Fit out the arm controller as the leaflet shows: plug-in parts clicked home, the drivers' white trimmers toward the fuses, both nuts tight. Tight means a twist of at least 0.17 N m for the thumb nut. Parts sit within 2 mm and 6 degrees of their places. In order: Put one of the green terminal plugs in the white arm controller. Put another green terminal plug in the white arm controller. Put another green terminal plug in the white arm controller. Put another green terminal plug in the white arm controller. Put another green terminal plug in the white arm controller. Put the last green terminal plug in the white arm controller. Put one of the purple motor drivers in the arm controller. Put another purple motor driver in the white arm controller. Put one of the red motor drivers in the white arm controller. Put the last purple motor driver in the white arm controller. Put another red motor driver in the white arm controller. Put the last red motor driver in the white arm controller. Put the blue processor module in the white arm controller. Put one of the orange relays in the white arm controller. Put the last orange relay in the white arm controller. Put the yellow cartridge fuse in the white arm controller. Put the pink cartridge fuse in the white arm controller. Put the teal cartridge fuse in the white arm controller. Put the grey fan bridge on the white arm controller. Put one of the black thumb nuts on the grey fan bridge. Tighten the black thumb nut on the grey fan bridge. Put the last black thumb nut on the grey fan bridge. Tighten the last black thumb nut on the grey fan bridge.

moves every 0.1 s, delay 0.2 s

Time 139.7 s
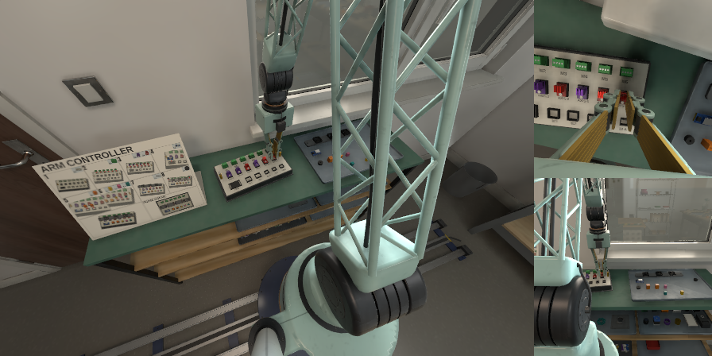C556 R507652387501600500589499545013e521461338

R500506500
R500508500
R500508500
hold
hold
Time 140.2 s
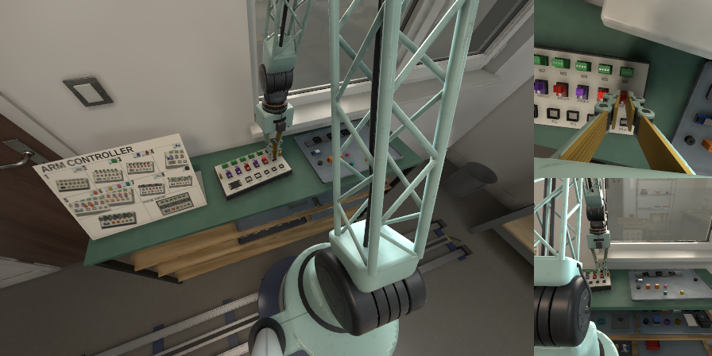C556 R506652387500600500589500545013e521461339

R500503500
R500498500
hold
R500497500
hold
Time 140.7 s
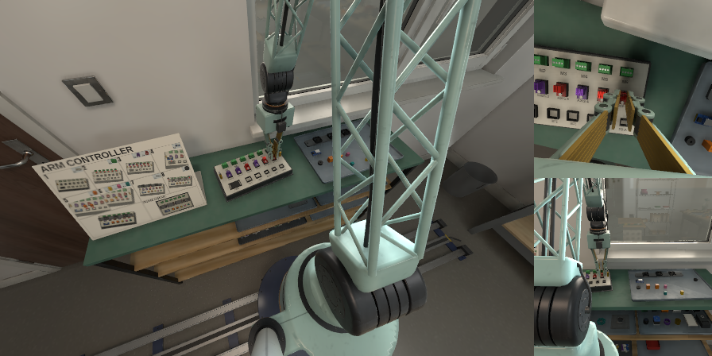C556 R507652387500600500589500545013e521461338

hold
R500500500
hold
hold
hold
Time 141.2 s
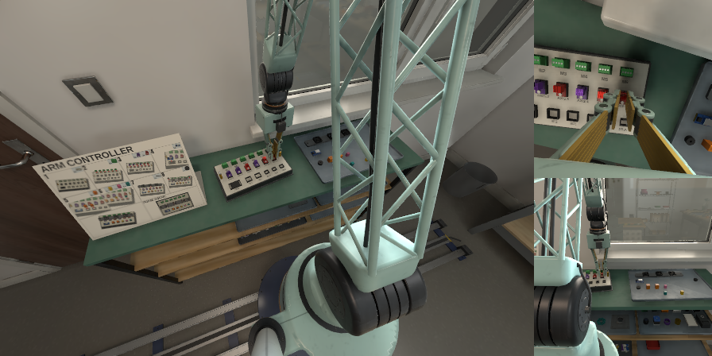C556 R507652387501600500589499545013e521461339

R500500500500500499510
R500500500500500500508
hold
hold
hold
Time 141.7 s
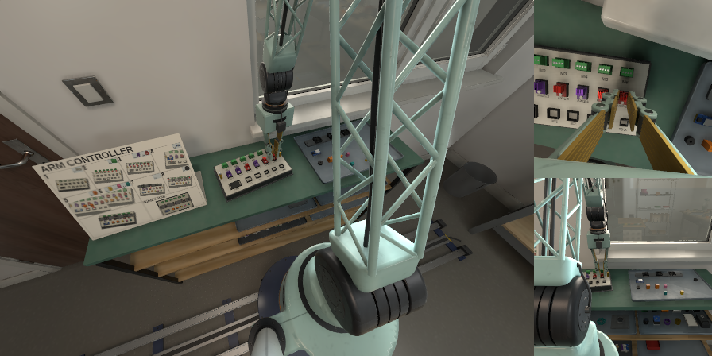C556 R506652387500600500589500545020e521461339

hold
R501484500
R504468501500497500509
R519460504500486500500
R533463509500475500500
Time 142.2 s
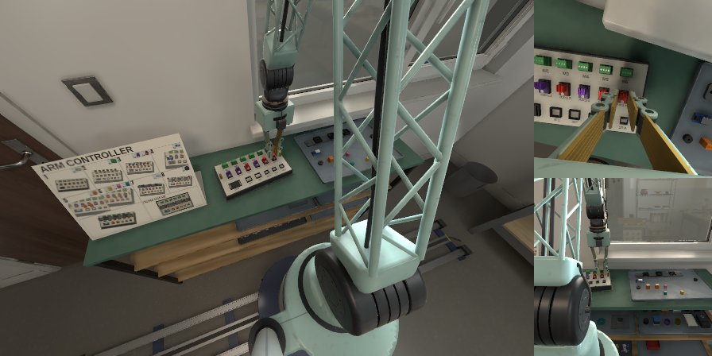C556 R507645387500600500588500547021e523457333

R541474511499470500500
R542486511499469499500
R542495513500469499500
R543496511500469499500
R542500512501469498500
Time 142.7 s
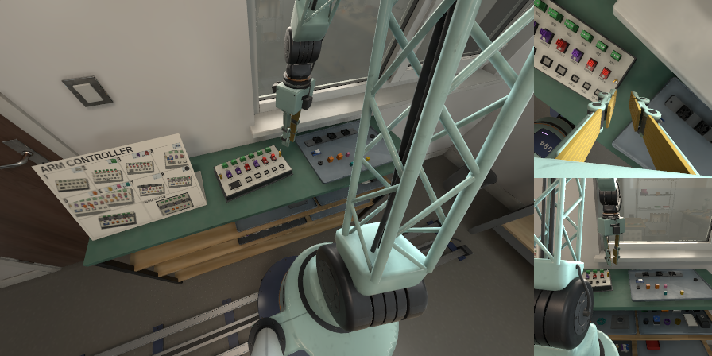C556 R527633393499600500552501585029e537452325

R542503512501469498500
R542505511500469498500
R542510512500469498500
R541515512501469498500
R535524509501474498500
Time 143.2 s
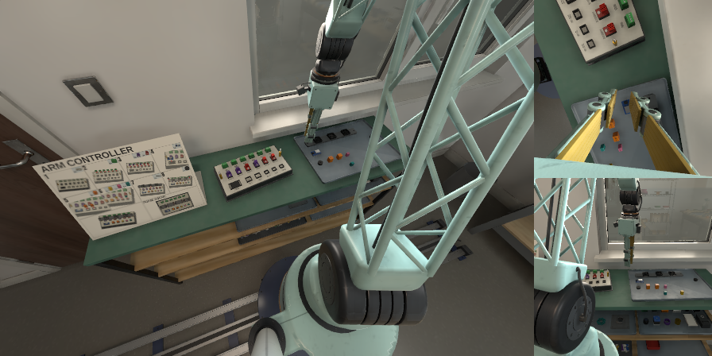C556 R550635399498600500495500600029e549455331

R527535508501480498500
R516535506501489497500
R506527501501496497500
R500516499
R500509499
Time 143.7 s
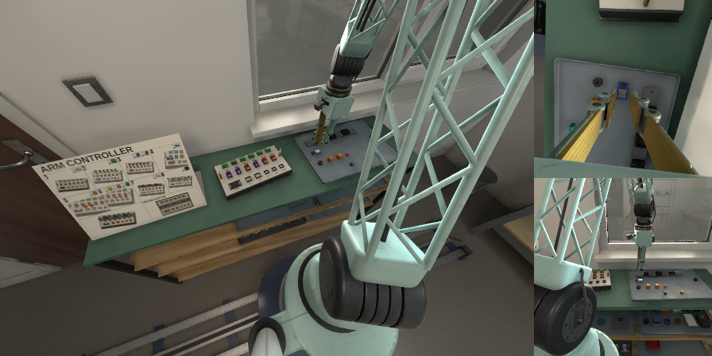C556 R562650403499600499465500594029e556463345

hold
R500501500
R500500501500500500500
hold
R500500500
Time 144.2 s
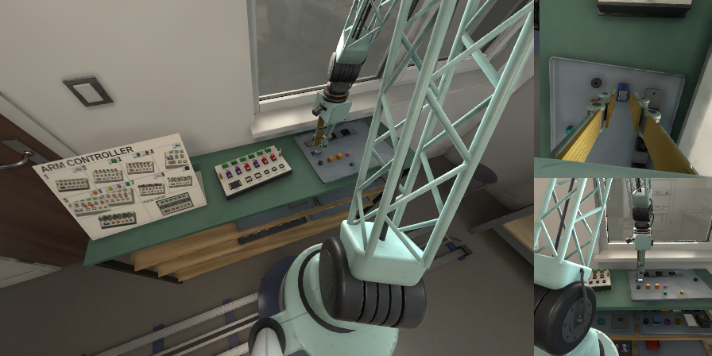C556 R562652403500600500465500594029e556464346

R500501499
R500509500
R500517500
R500519501
R500514500
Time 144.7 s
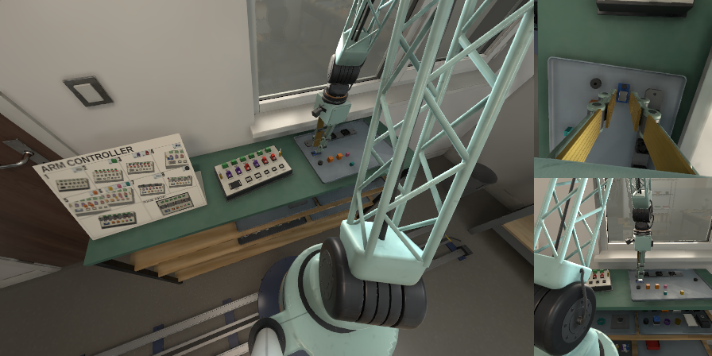C556 R562656403500600500465500594029e556466349

R500510500
R500506500501500500479
hold
hold
hold
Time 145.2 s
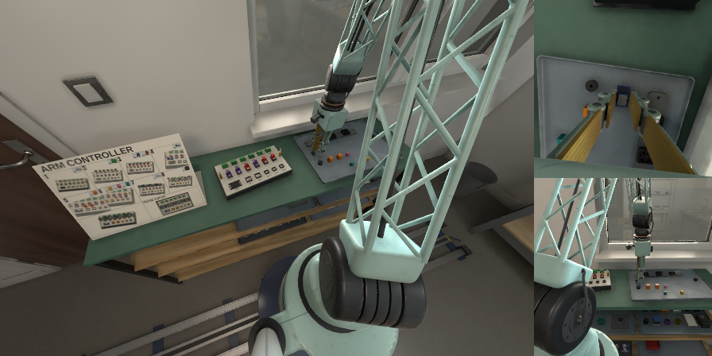C556 R562661403500600500465500594018e556469353

hold
hold
R500486500
R499469499
R493453495
R484448492
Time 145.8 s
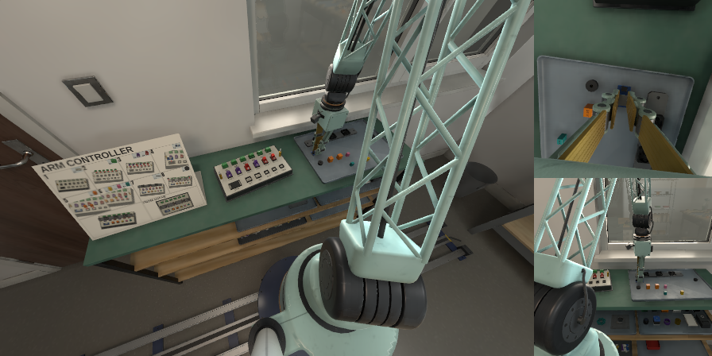C556 R562657402500600501465499594017e556465348

R469453483498499500500
R455465475498498500500
R446482471
R442492468498498502500
R441498468498497503500
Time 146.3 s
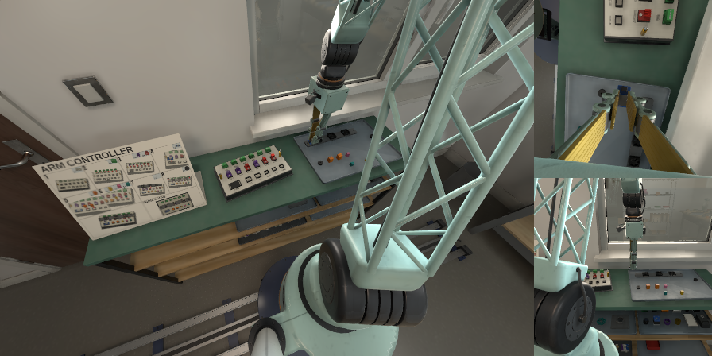C556 R547634394502600502464499593017e544452325

R441499467
R443500468499498503500
R445501468498498503500
R446501469498498503500
R446501470498498503500
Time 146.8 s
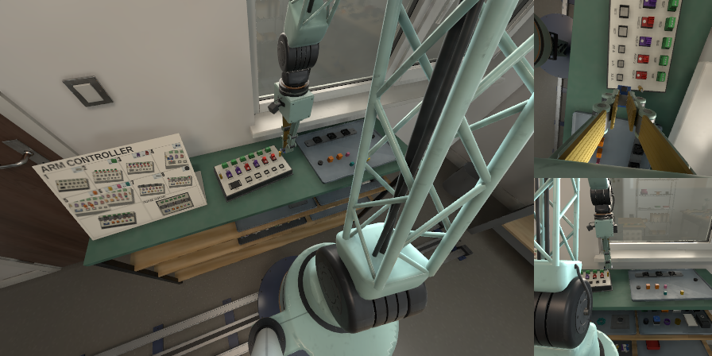C556 R516633377503600502460499592017e528448314

R446501471498498503500
R447501470
R446504469497498504500
R446509469
R451517473498498503500
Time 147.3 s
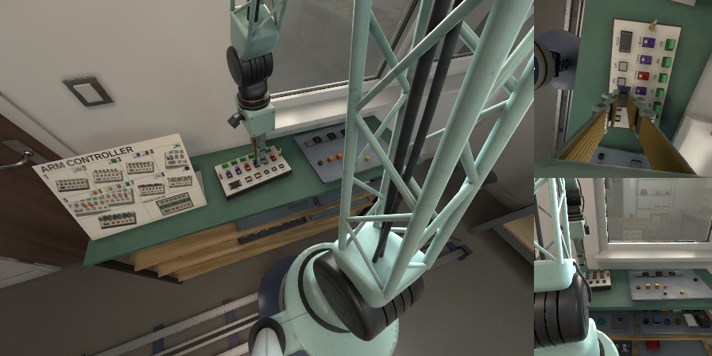C556 R487633361503600502457499590017e514448306

R461526478498498503500
R475531485
R488529492
R497521497
R500512499
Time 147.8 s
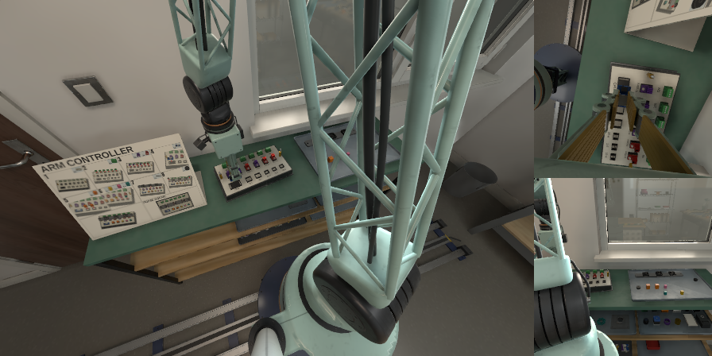C556 R466645349502600501455500589017e497454312

R500505500
R500502500
hold
hold
hold
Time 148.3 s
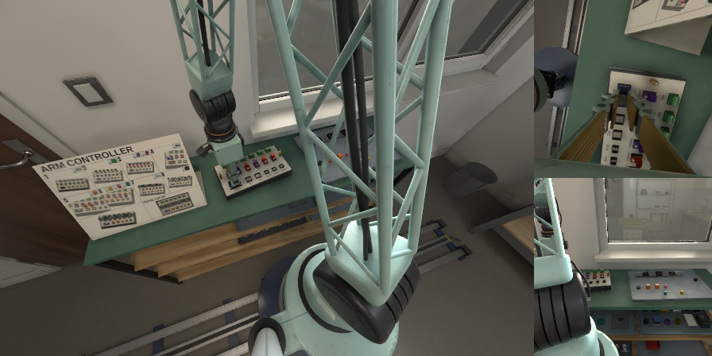C556 R466649349500600500455500589017e495456315

R501501500
R501501501499500499500
R500502501
R500504500
R500506500
R500507500
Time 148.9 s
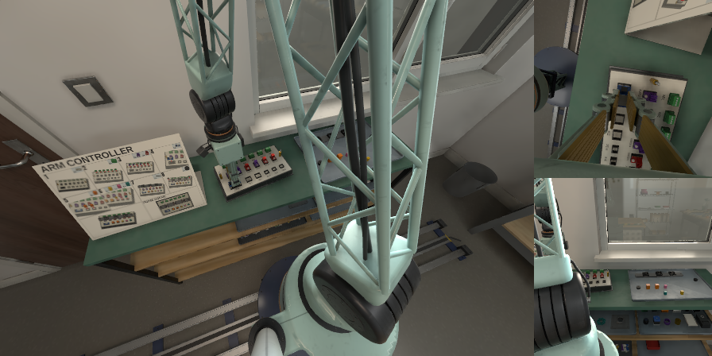C556 R466650349501600499455501589017e494457316

hold
R500505500
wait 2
R500505500
R500507500
R500509500
R500511500
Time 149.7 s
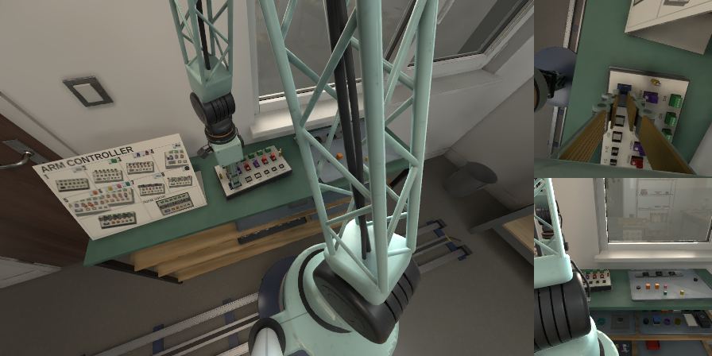C556 R466652349501600499455501589017e493458317

hold
hold
R500503500
R500499500
R500498500
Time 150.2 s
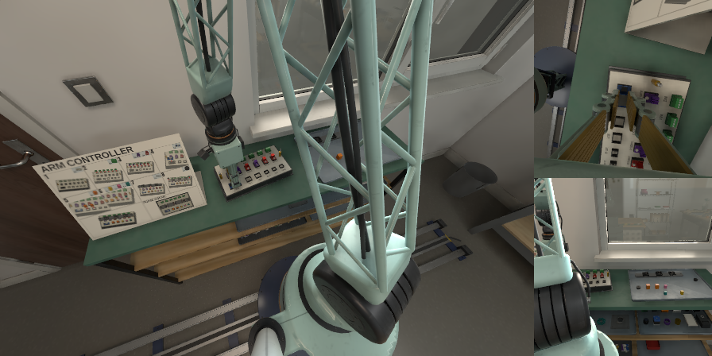C556 R466653349501600500455501589017e493458317

hold
hold
R500500500
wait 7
R500500500500500500510
R500500500500500500508
hold
hold
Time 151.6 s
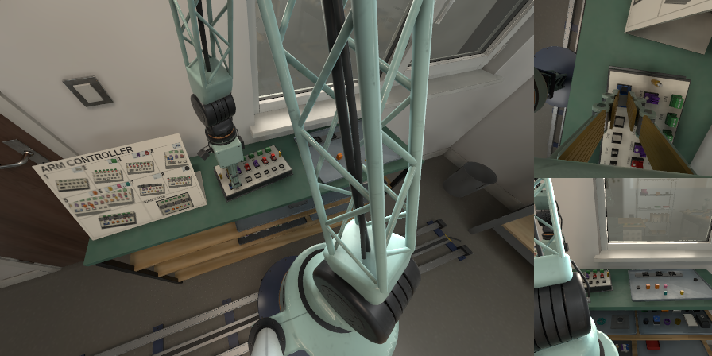C556 R466653349501600500455501589027e493458317

hold
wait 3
R501485500500500500507
R504469502500502500500
R519458507500508500500
R535461514499515500500
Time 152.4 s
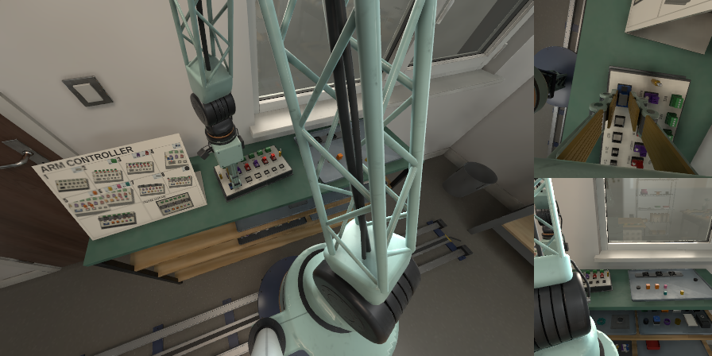C556 R466648349501600500455501589025e498454312

R548472517499521500500
R554485519500524499500
R556494521500524498500
R556498520500524498500
R556501521501524497500
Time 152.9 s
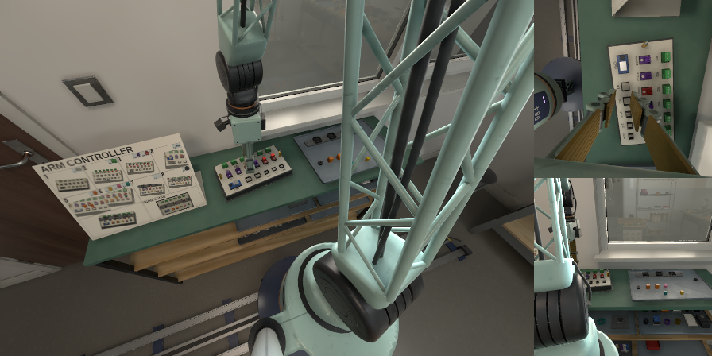C556 R488633358498600499488501599032e520446306

R557501520501524496500
R556500519501524496500
R556501519501524496500
R556501519500524496500
R556501520500524496500
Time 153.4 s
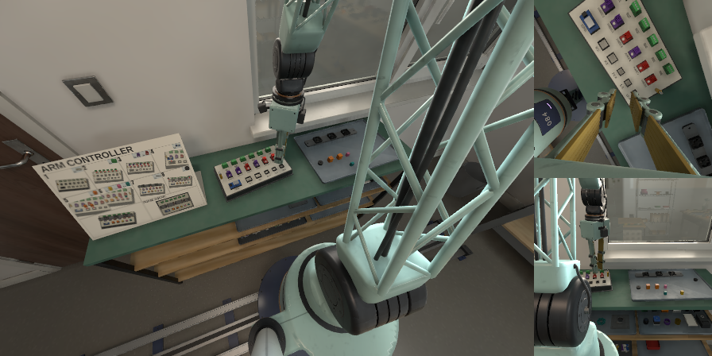C556 R518633369497600499533502595032e535447312

R558500521501525496500
R560501521501526496500
R562502522500526496500
R563507523500527496500
R563514522500527496500
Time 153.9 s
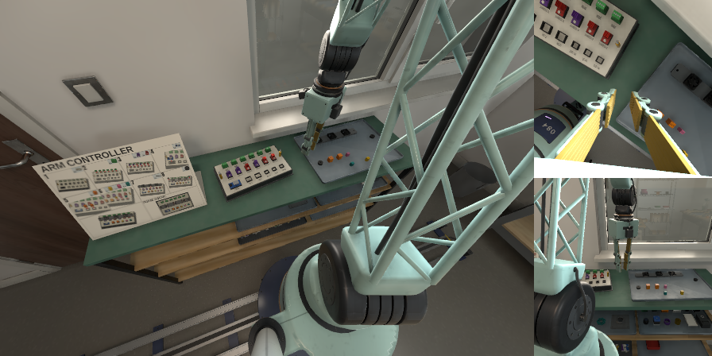C556 R550633380497600499572503569032e551449319

R552525518501522496500
R537534513501515496500
R520534507501509496500
R508528502
R501518499
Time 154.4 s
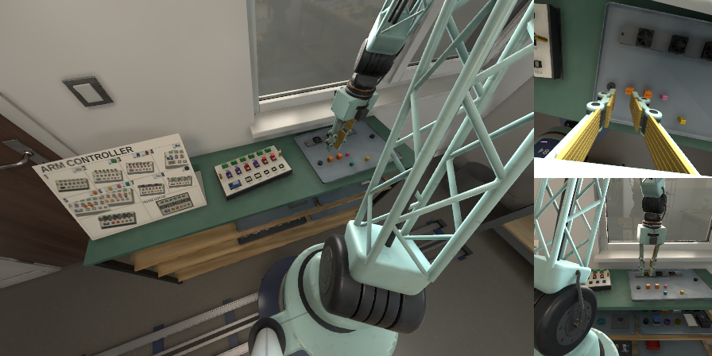C556 R576644390497600499593503537032e565458335

R500510500
R500504500501500498500
R500502500
hold
hold
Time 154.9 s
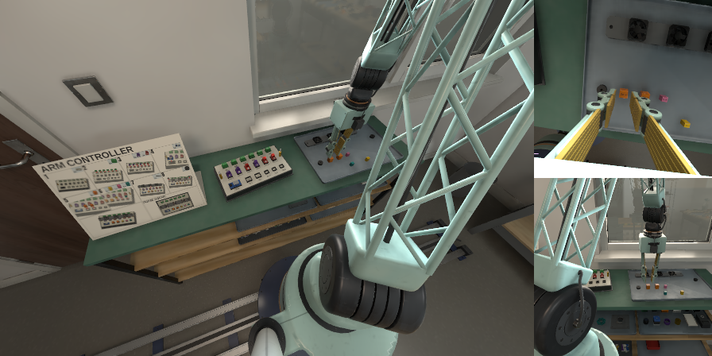C556 R577651390500600500594500535032e565461340

R501509500
R501518500500501500500
R501520501
R500514500
R500509500
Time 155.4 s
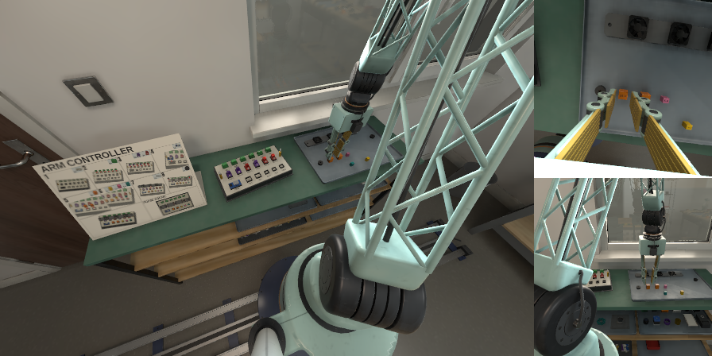C556 R577657390500600500594500534032e567465345

R500505500500500500478
R500502500
hold
hold
hold
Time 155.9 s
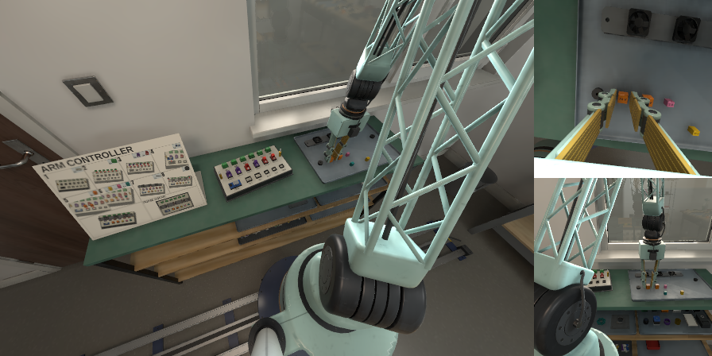C556 R577660390500600500594500534020e567466347

hold
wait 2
R500487500
R499472500
R493456497
R484450495
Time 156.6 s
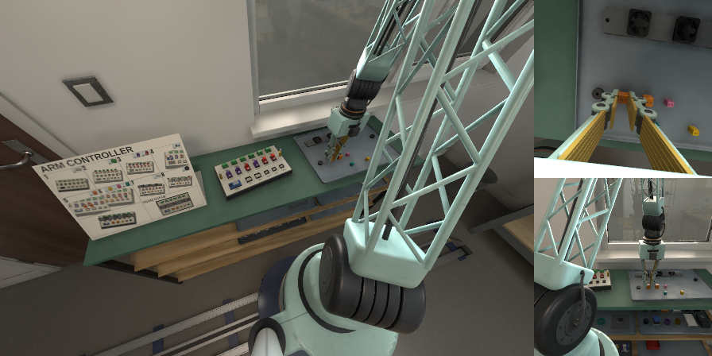C556 R577657390500600500594500534019e566463342

R469454488499499500500
R456466484499498500500
R446480481499497501500
R441490480
R439497479499498502500
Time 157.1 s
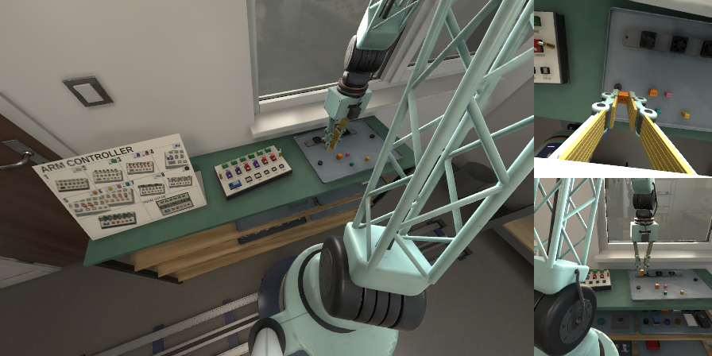C556 R562634385502600501593498536019e551449320

R440500479498497503500
R441500480
R443501480498498504500
R444501479499498504500
R445501480499498504500
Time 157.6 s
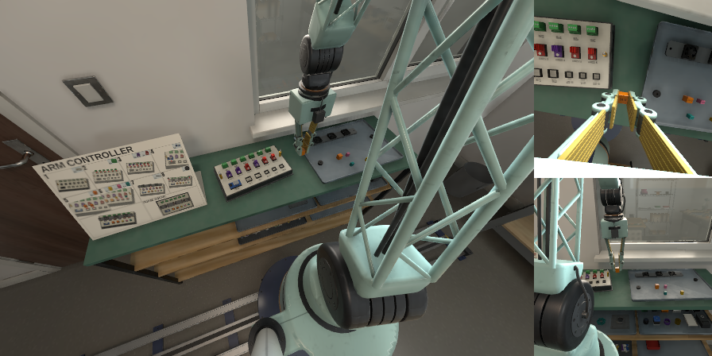C556 R530633374503600501592497539019e535447312

R445501480498498503500
R445501480498497503500
R445504480
R445509480498498504500
R450517483498498504500
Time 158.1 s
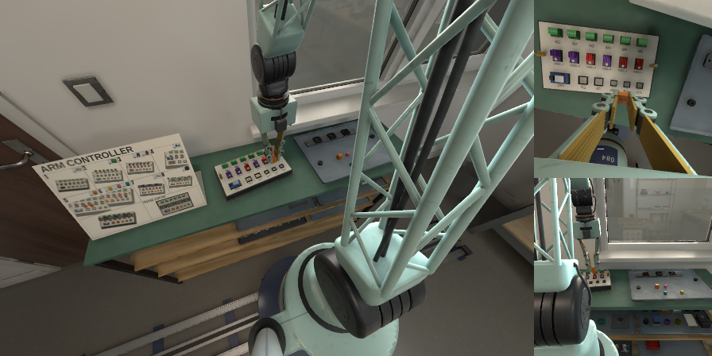C556 R500633364504600501590496543019e520447308

R462526486
R475530491
R489526496499499503500
R498518498
R501511499
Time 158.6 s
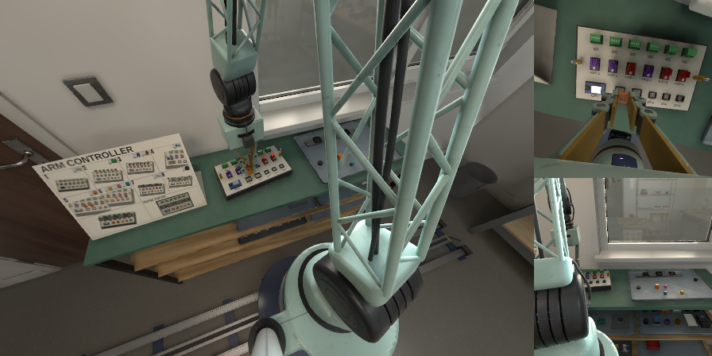C556 R480645356502600500589498545019e505453316

R500506500
hold
hold
R500500500
hold
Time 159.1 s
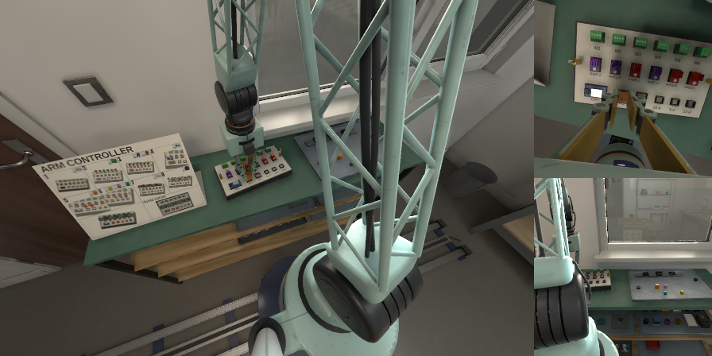C556 R480649356500600500589500545019e504455319

hold
R500501499
R500502499
R500503500
R500504500
R500506500
R500507500
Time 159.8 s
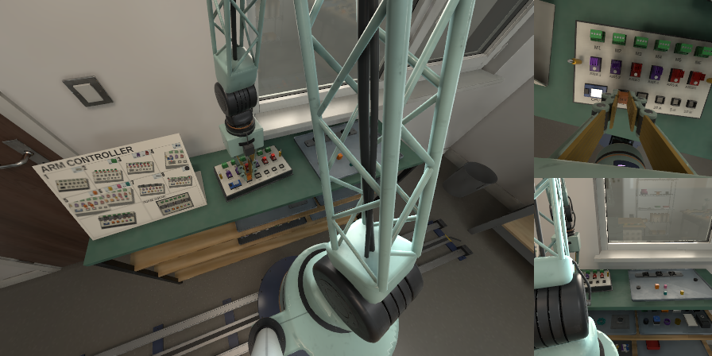C556 R480650356500600500589500545019e503456320

hold
hold
hold
R500505500
R500507500
R500510500
